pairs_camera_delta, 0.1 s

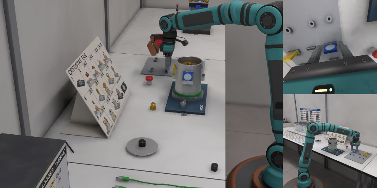R 138 -147 2121, -1 90 43, -18 42 -89, 58. Camera 827, 1 -90 -44

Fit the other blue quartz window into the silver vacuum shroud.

position x=+0 y=+1 z=+0 grip=-40
